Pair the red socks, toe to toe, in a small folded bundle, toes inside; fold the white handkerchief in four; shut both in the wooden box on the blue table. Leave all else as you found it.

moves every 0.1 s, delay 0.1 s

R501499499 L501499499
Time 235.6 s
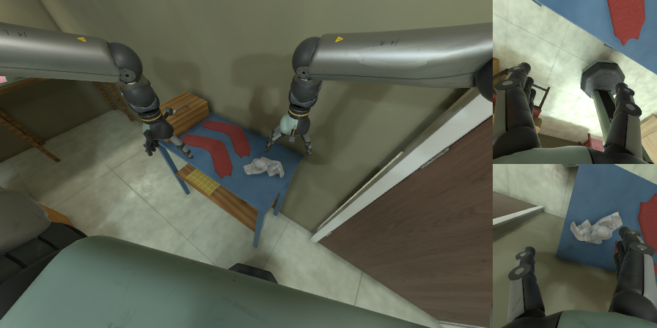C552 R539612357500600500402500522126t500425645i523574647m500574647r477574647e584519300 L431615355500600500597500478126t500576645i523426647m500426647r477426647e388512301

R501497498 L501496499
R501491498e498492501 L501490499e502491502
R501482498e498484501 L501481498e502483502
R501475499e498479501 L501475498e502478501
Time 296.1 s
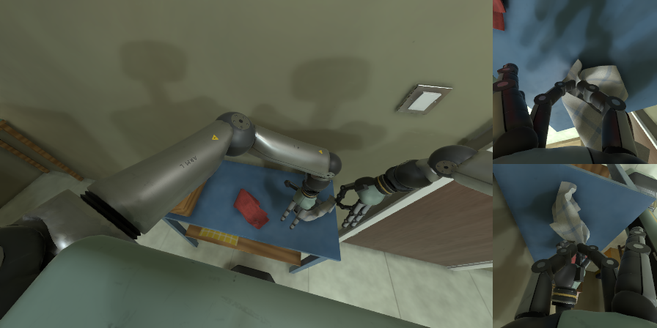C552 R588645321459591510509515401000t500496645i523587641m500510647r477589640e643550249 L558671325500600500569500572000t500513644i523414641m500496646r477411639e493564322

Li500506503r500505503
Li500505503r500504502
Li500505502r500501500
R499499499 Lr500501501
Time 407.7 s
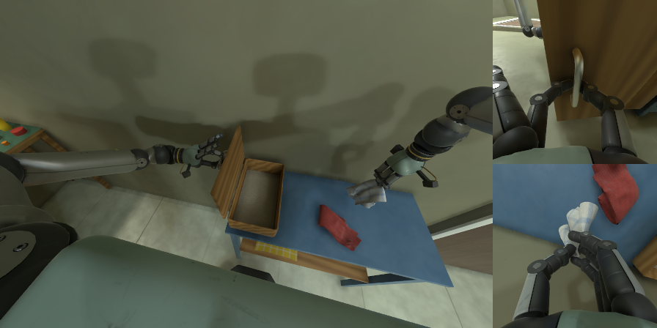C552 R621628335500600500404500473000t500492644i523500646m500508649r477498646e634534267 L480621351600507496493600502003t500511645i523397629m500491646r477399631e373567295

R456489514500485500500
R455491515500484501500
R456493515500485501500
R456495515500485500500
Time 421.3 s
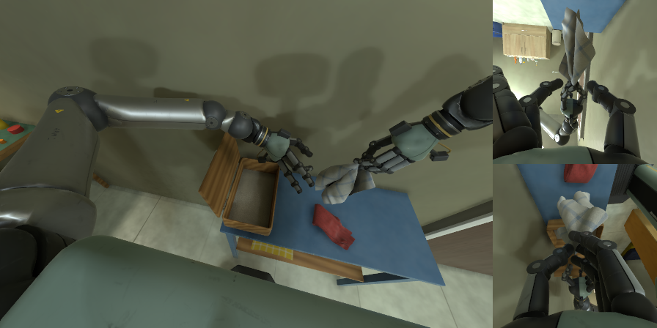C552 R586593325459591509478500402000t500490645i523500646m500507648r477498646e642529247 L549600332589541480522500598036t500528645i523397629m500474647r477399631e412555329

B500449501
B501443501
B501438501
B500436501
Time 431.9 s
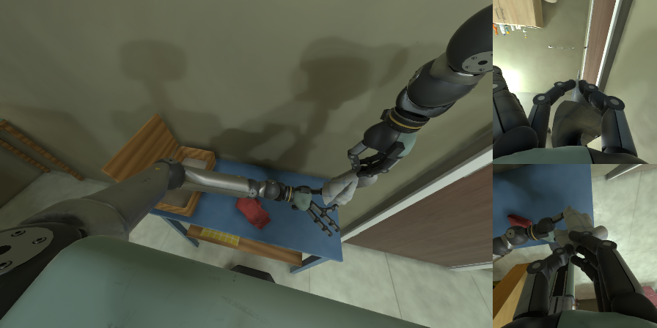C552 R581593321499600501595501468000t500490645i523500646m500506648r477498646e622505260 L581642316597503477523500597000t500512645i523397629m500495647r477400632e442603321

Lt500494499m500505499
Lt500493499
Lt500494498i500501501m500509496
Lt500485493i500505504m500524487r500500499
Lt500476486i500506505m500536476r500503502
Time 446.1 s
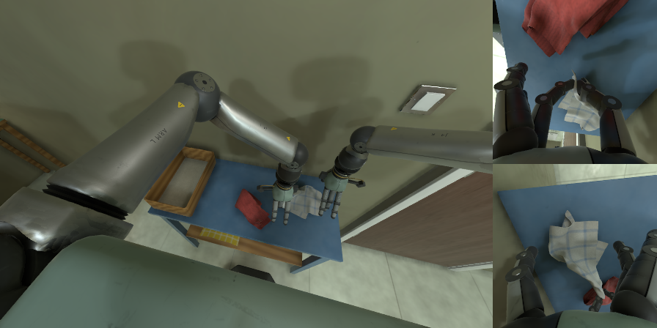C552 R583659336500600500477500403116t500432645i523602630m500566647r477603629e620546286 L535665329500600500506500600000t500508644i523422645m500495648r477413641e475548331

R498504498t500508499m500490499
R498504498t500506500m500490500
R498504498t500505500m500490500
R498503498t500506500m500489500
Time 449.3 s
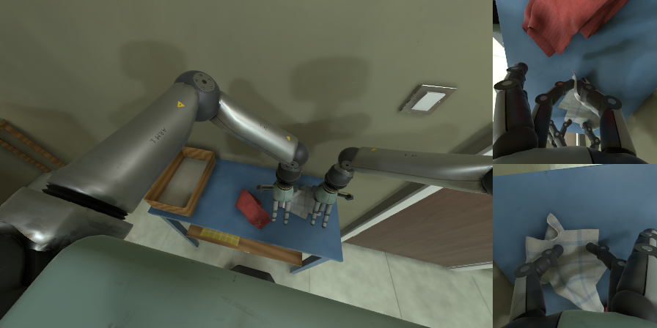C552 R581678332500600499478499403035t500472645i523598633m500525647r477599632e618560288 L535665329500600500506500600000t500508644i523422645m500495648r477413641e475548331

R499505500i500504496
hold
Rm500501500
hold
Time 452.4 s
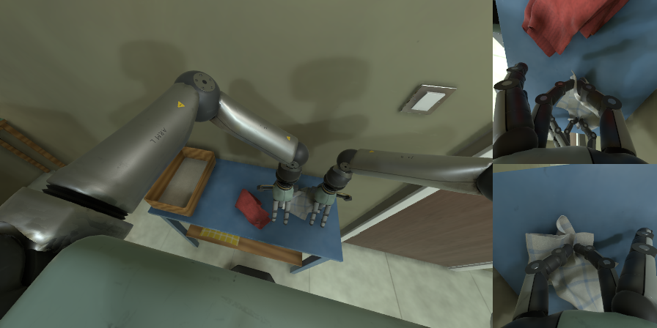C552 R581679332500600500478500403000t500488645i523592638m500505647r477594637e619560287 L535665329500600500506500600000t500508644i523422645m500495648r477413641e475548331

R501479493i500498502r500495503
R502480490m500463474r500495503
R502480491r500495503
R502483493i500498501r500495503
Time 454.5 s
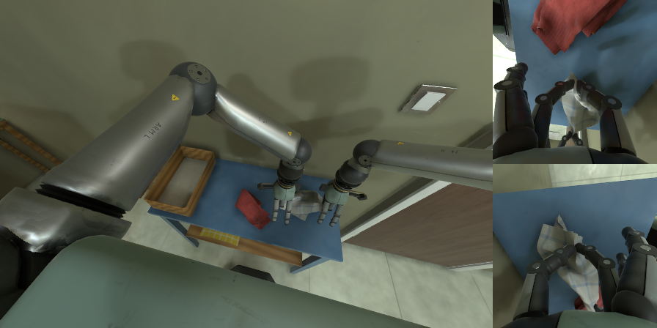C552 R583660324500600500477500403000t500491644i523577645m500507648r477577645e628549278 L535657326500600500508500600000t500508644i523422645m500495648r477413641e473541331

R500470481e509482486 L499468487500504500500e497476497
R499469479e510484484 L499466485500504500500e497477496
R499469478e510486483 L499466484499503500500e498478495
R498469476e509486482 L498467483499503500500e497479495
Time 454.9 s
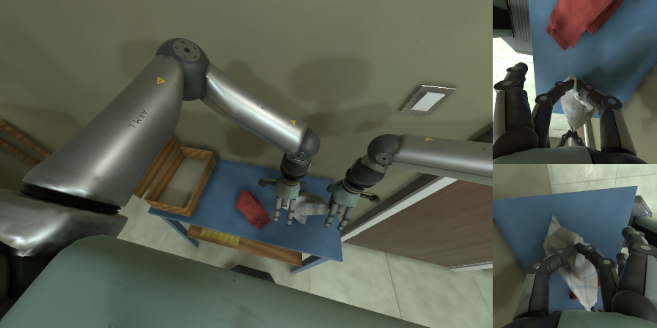C552 R583648316500600500478500403000t500491644i523577645m500507648r477577645e632542271 L535643321501600500514499599000t500508644i523422645m500495648r477413641e472531330

R498470476e509487482 L497468482500503500500
R498472475e508488482 L497470480500503500500
R497472474 L498470480500503501500
R497474474e507487481 L497472480500503501500
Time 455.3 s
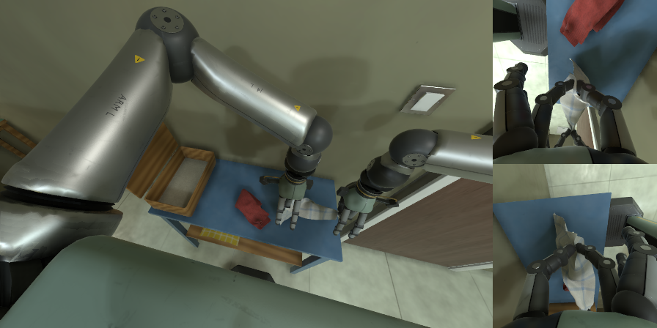C552 R583635305500600500477500403000t500491644i523577645m500507648r477577645e636536262 L535630313501600500518500598000t500508644i523422645m500495648r477413641e470522327

R497477477e505484483 L497476482500503500500
R497481480e503485486 L497480485
R497484484e503489488 L498483487499502500500
R498488488 L498487490
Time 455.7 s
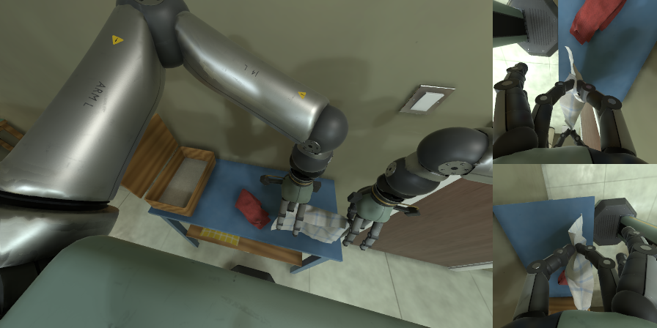C552 R582626296500600500477500403000t500491644i523577645m500507648r477577645e638530255 L534620306500600500521499598000t500508644i523422645m500495648r477413641e469516325

R498490491 L498490493500501500500
R498494494500500500500 L498494495
L499497497
hold
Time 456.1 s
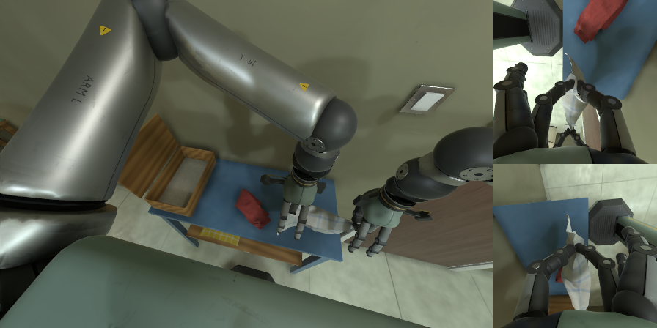C552 R582623293500600500477500403000t500491644i523577645m500507648r477577645e639530253 L534617304500600500522500597000t500508644i523422645m500495648r477413641e469515325

R499499499
hold
hold
hold
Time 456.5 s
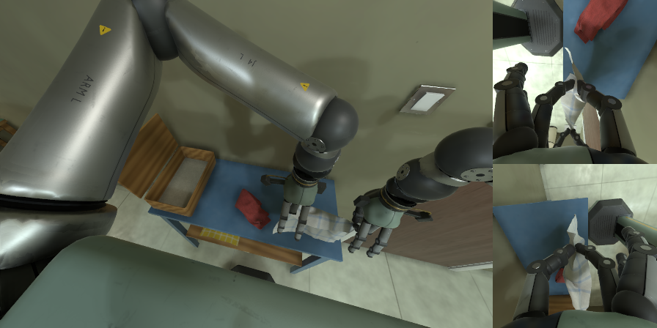C552 R582623293500600500477500403000t500491644i523577645m500507648r477577645e639530253 L534617303500600500522500597000t500508644i523422645m500495648r477413641e469515324

L498499498
hold
R498498499
hold
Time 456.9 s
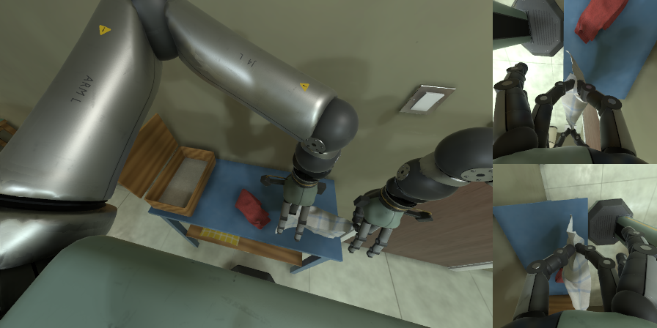C552 R582623293500600500477500403000t500491644i523577645m500507648r477577645e639530253 L534617303500600500523500597000t500508644i523422645m500495648r477413641e469515324

R499499499
hold
hold
hold
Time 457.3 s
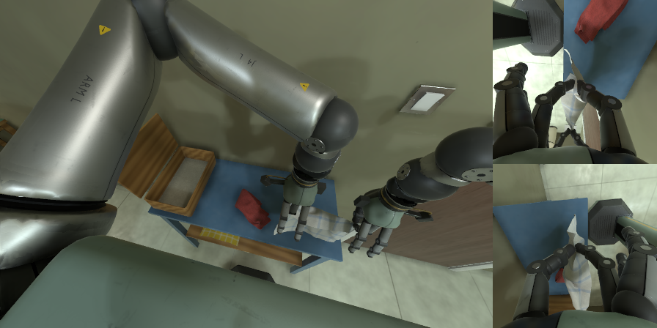C552 R582623293500600500477500403000t500491644i523577645m500507648r477577645e639530253 L534616303500600500522500597000t500508644i523422645m500495648r477413641e469515324

hold
hold
hold
hold
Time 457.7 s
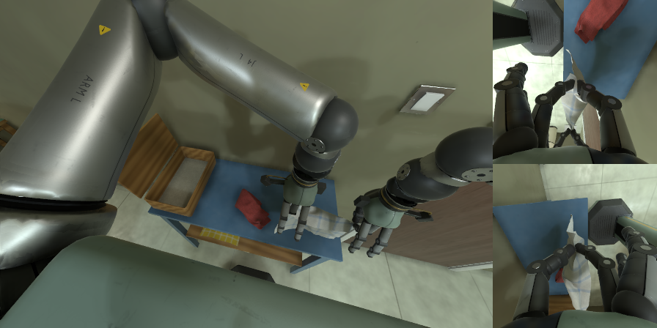C552 R582623293500600500477500403000t500491644i523577645m500507648r477577645e639530253 L534616303500600500522500597000t500508644i523422645m500495648r477413641e469515324

hold
hold
hold
R500505500 L499509501
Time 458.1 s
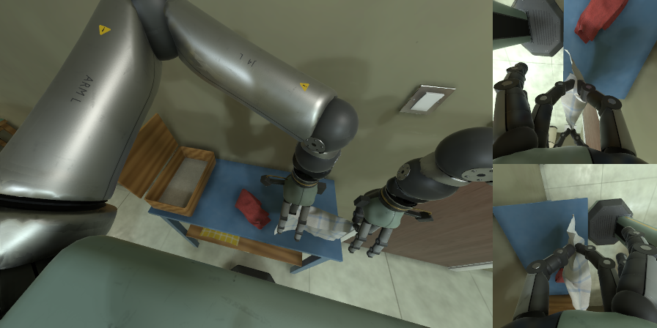C552 R582623293500600500477500403000t500491644i523577645m500507648r477577645e639530253 L534616303500600500522500597000t500508644i523422645m500495648r477413641e469515324

R501512502 L500518503
R502516505 L500523505
R503516507 L501523508
R503518509 L501523510
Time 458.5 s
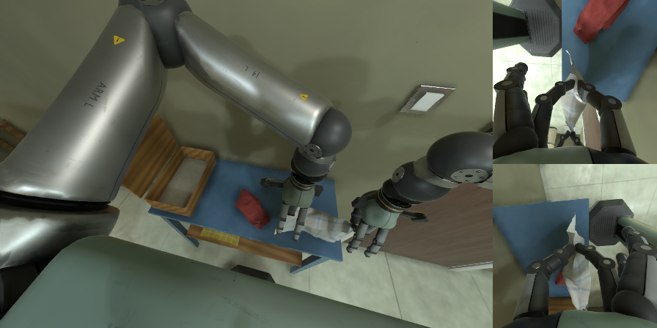C552 R583628295500600500477500403000t500491644i523577645m500507648r477577645e639533255 L534624305500600500523500597000t500508644i523422645m500495648r477413641e471520327

R502519511 L502522512
R502520514 L502522516
R503520518e496507514 L503522519
R504519521e495507515 L505521521
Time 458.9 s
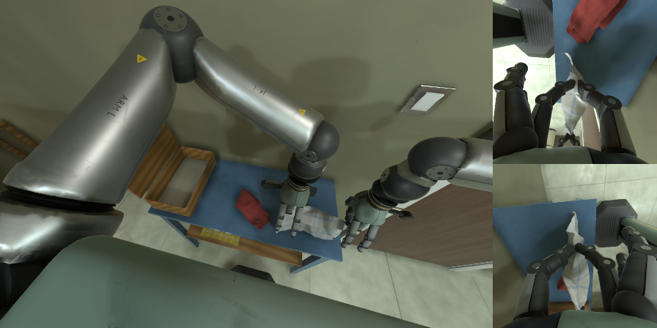C552 R585637300500600499477499403000t500491644i523577645m500507648r477577645e637537260 L536634312500600500523500597000t500508644i523422645m500495648r477413641e473527328

R505519522e494508516 L505521523
R505520524e493508517 L505521526
R506519526e491508518 L505520527
R506519526e491509518 L505520527
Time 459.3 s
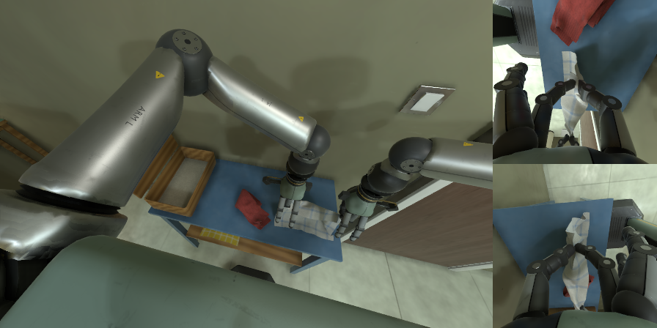C552 R587646310500600499477499403000t500491644i523577645m500507648r477577645e634540267 L539644322500600500523500597000t500508644i523422645m500495648r477413641e475534329

R505519526e491510518 L506521527
R505519525e490511518 L506520525
R505519524e489511518 L505521525
R505519523e490511516 L505520525
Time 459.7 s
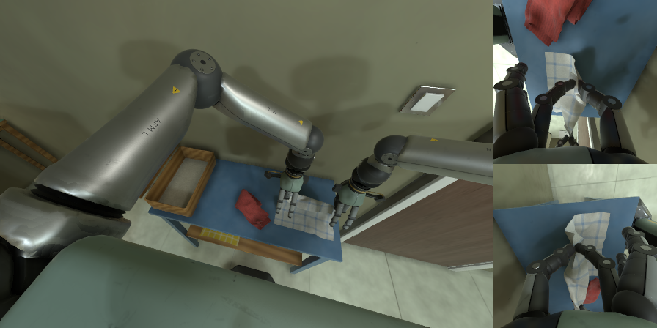C552 R590655322500600499477499403000t500491644i523577645m500507648r477577645e630544275 L541653334500600500523500597000t500508644i523422645m500495648r477413641e479541329

R505518522e488510517 L504519524
R504519522e488512516 L505519523e509524499
R504519521 L505520522e509530497
R504519520 L504520521e509531496
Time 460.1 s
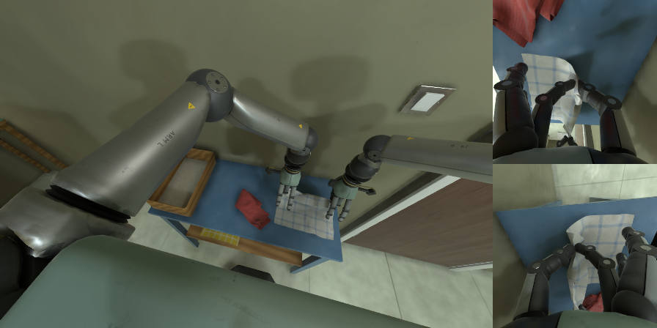C552 R592664332500600500477499403000t500491644i523577645m500507648r477577645e625549282 L544662345500600500523500597000t500508644i523422645m500495648r477413641e483550328

R504518519 L503519520e510531495
R503517516 L503519517e512530493
R503516515 L502519516e514527490
R502516514 L503517514e515525488
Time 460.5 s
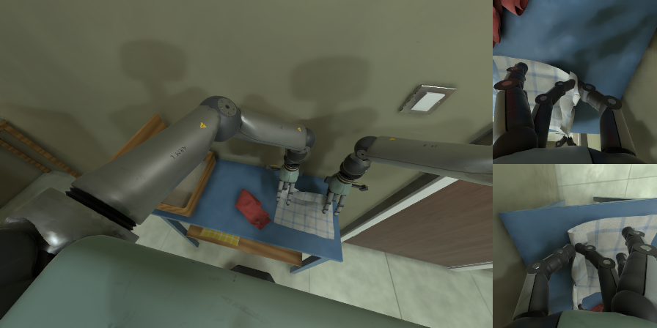C552 R594672340500600499478499403000t500491644i523577645m500507648r477577645e619555287 L546671353500600500523500597000t500508644i523422645m500495648r477413641e487562325

R502514512 L502516512e516525487
R501509506 L500510506e512517491
hold
R499499499
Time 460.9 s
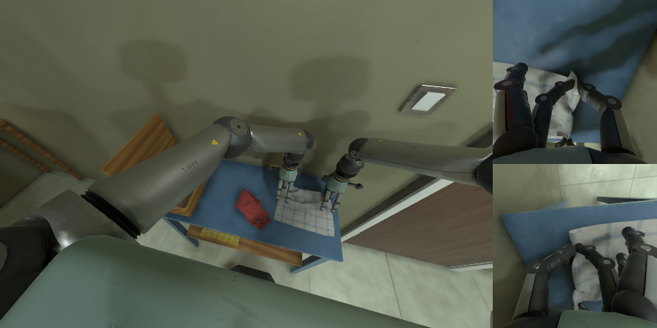C552 R595677344500600500478500403000t500491644i523577645m500507648r477577645e616558289 L547677357500600500523500597000t500508644i523422645m500495648r477413641e490568322

R499498499
hold
hold
hold
R500499500
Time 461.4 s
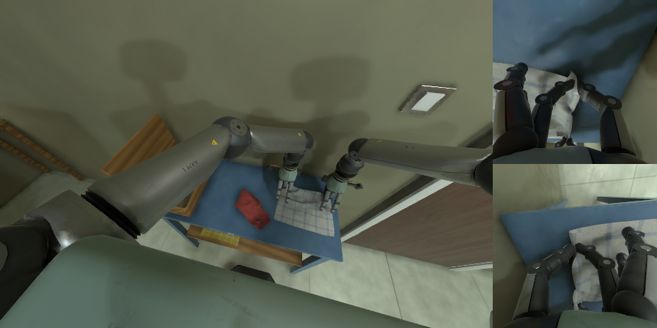C552 R595677344500600500478500403000t500491644i523577645m500507648r477577645e616558289 L547677358500600500523500597000t500508644i523422645m500495648r477413641e490568322

hold
hold
hold
R500499504 L498500501
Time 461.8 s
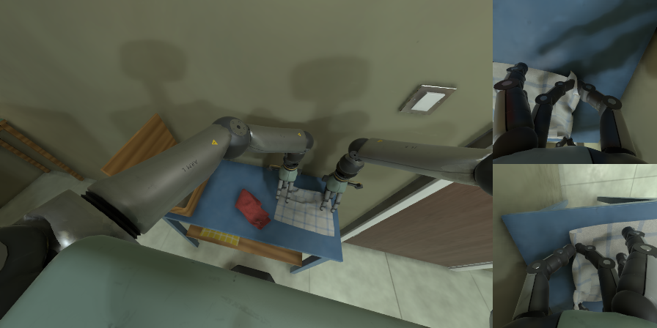C552 R595677345500600500477500403000t500491644i523577645m500507648r477577645e616558289 L547677358500600500523500597000t500508644i523422645m500495648r477413641e490568322

R502500508 L499502504
R503501510 L499503505
R503501510t500522488i500501500m500461472 L499502504m500538473
R502500508t500512493i500507497m500474482r500507497 L498501503t500487492i500493497m500525483r500496497
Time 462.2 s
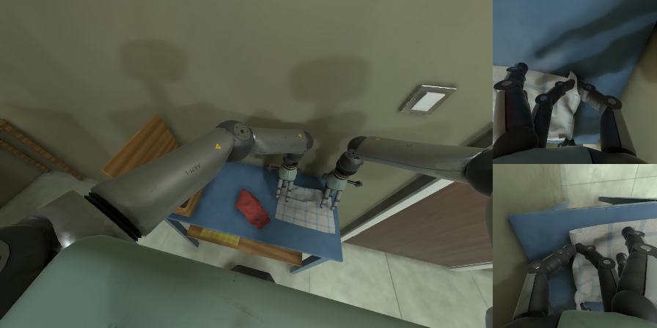C552 R596678349500600500477500403000t500491644i523577645m500507648r477577645e613559291 L547678360500600500523500597000t500508644i523422645m500495648r477413641e493570320

R500499504t500493500i500518491m500501495r500516491 L498500501t500507499i500486492m500498496r500492495
R499499501t500479501i500518489m500521498r500516491 L498499500t500522501i500478485m500478499r500486490
R500499501t500475502i500515490m500524499r500513491 L499498500t500525501i500483488m500474499r500487490
R500499502i500506495m500523501r500512491 Lt500521501i500488491m500476501
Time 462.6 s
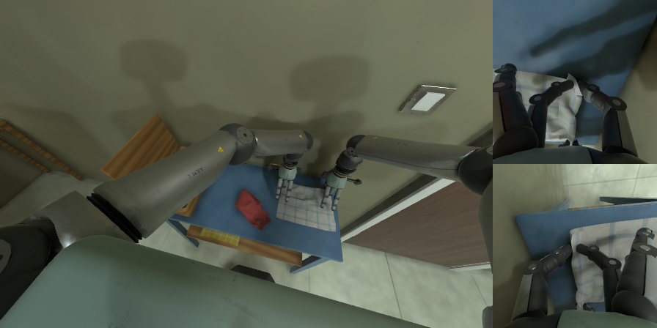C552 R597678351500600500477500403025t500478645i523595636m500520646r477593636e612560292 L547678361500600500523500597024t500522645i523404634m500480646r477402633e494571319

R499499502t500490500i500506495m500510500r500509493 L498499500t500510500m500489500
R499499501i500505496m500503500 L498499501i500497498m500497500
R500498501i500504496
R500498502 L499499500
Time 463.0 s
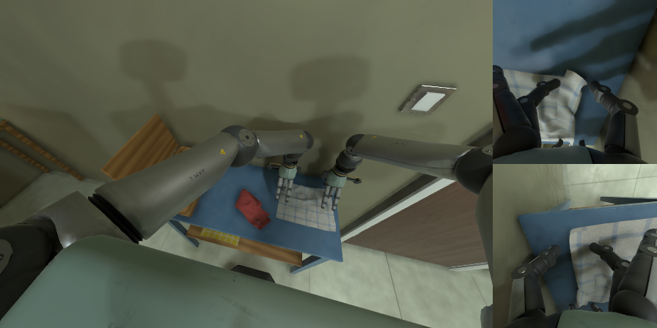C552 R597678352500600500478500403045t500468645i523601630m500530646r477602629e612560293 L548678362500600500523500597045t500532645i523397629m500469646r477398629e495571318

R500499502i500502498 L498499500
R500499502i500502498e497508501 L498499500
Rt500501500e498508501 L498499500
R500499501 L498499500
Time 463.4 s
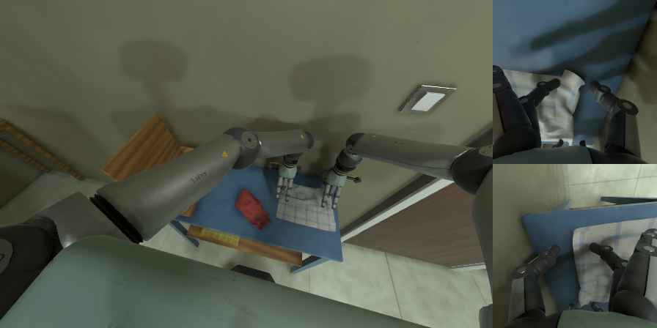C552 R598678353500600500477500403045t500468645i523599632m500530646r477602629e611562293 L548678363500600500523500597045t500532645i523397629m500469646r477398629e496572317

R500499502 L498498500
R499499502 L498498500
R499496501i500503498 L498497499
R499484498 L497485497
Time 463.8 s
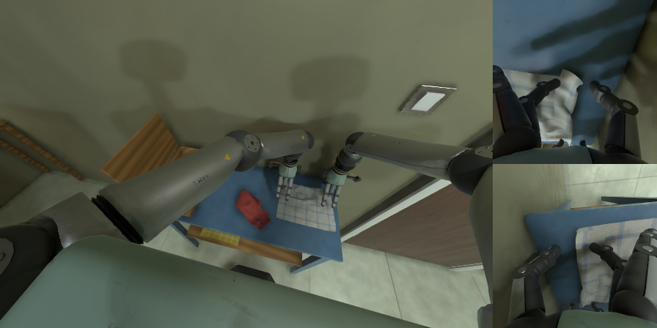C552 R598678354500600500477500403044t500469645i523599633m500530646r477602629e610562293 L548678363500600500523500597045t500532645i523397629m500469646r477398629e497573316

R498471495i500504496 L496471495500500500500
R497467488 L495467490
R496470481i500502498 L494470483
R496476472 L493476477499500500500
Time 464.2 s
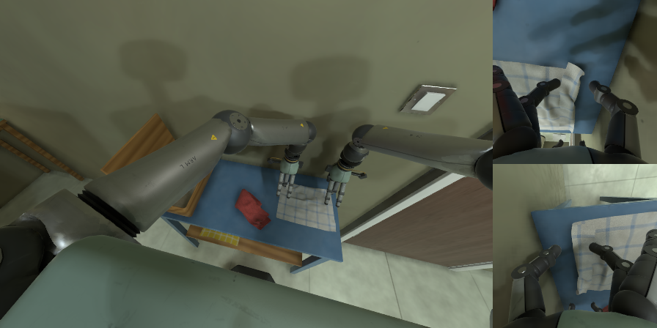C552 R597666349500600500477500403044t500469645i523602629m500530646r477602629e617553289 L547666360500600501523499597045t500532645i523398629m500469646r477398629e488561325

R495480465 L492479472
R494483460 L491482468
R494485462 L491485470
R496490474 L493490480
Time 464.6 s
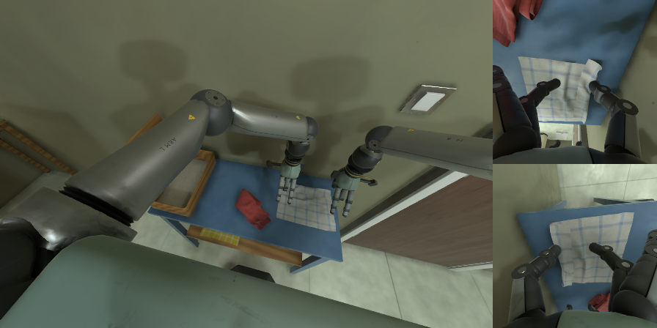C552 R595658334500600500477500403044t500469645i523603629m500530646r477602629e628548278 L544658348500600500523500597045t500532645i523398629m500469646r477398629e478555330

hold
R498500499
hold
hold
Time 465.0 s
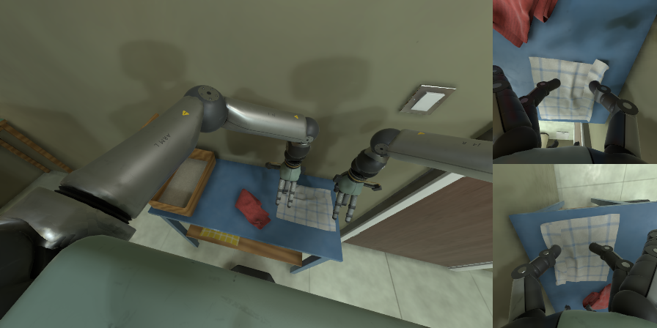C552 R595658332500600500477500403044t500469645i523603629m500530646r477602629e628548276 L543658346500600500523500597045t500532645i523398629m500469646r477398629e478555330

hold
hold
R499499498 L499499498
hold
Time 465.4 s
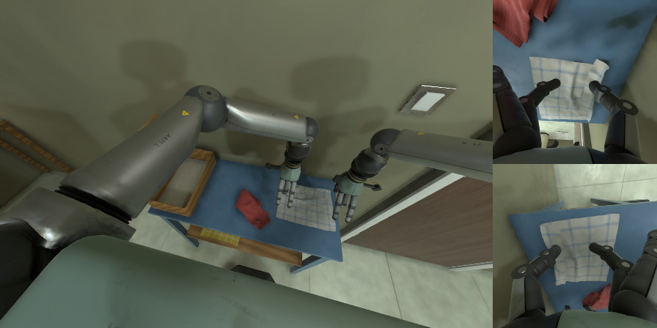C552 R595657332500600500477500403044t500469645i523603629m500530646r477602629e629548277 L544658346500600500523500597045t500532645i523398629m500469646r477398629e478555330

R499499499
L498499499
hold
R498508498500501500500 L501508497
R497524497500502500500t500504499i500498502m500494499 L505525493500502500500
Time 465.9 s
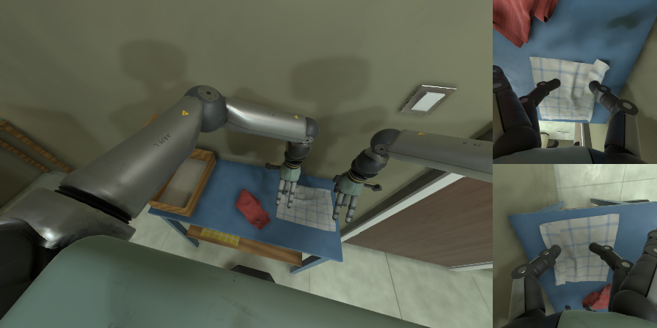C552 R595659331500600500477500403044t500469645i523603629m500530646r477602629e629549277 L544659345500600500523500597045t500532645i523398629m500469646r477398629e478556330

R497535497500502500500t500501500i500500501m500499500 L507536491
R497538497500502500500t500502500m500496500 L508537491500502500500
R497531498t500500501m500501501e491516511 L506530494
R498523500e492513509 L502523498
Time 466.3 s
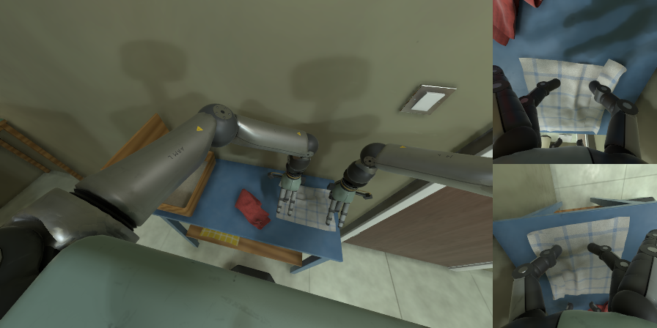C552 R594674330499600499474499403039t500470644i523602630m500527646r477602629e626557280 L547674342500600499526501597045t500532645i523398629m500469646r477398629e484566326

R499513504i500501499e493511508 L500514503501501499500
R500508507i500502498e493507507 L500508506
R501503510 L502503509
R502500511 L502501511500500500500
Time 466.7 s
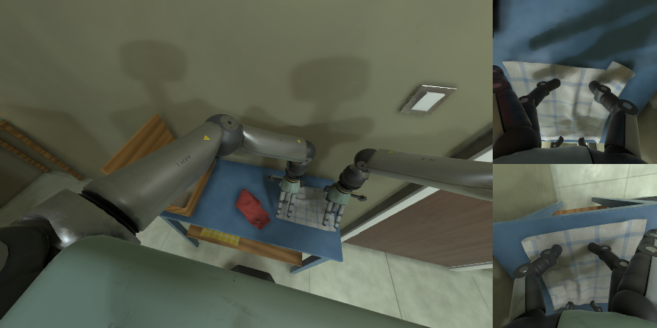C552 R595679334500600500474500403040t500470645i523601631m500528647r477602629e623560283 L548679345500600499526500596045t500532645i523398629m500469646r477398629e487569324

R501499507 L501500508
R499500500 L499500499
R498501494 L497501494
R498502494 L497502494
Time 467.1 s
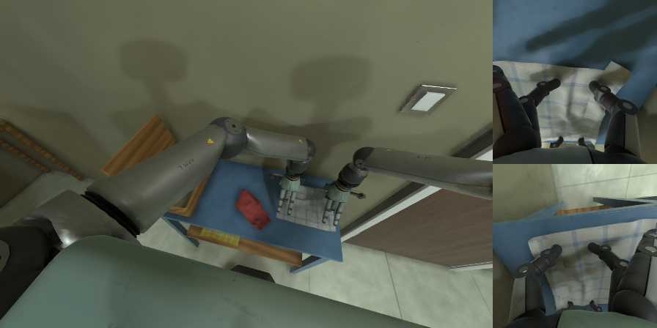C552 R595679334499600500474499403040t500470645i523601631m500528647r477602629e623560283 L548679346500600499526501596045t500532645i523398629m500469646r477398629e488569324

R498502496 L498502496
hold
Lt500499500
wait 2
Lm500501500
Rt500502500i500502498m500498500 Lt500498500
Rt500505500m500495500 Lt500495500m500505500
hold
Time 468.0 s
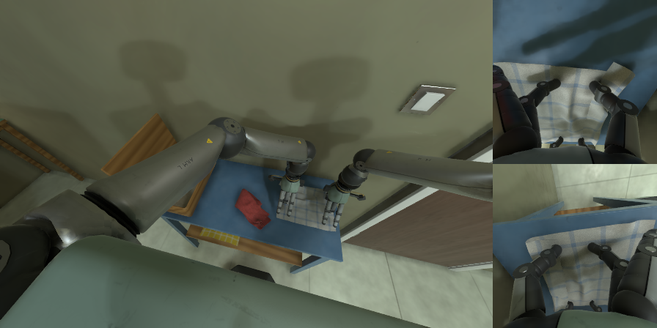C552 R595680334500600500474500403040t500470645i523601631m500528647r477602629e623560283 L549680346500600500526500596045t500532645i523398629m500470646r477398629e488570324

Rt500505500m500495500 Lt500495500
Rt500505500m500495500 L498501498t500495500m500504500
Rt500505500m500495500 Lt500495500m500504500
Rt500505500m500495500 Lt500495500m500504500
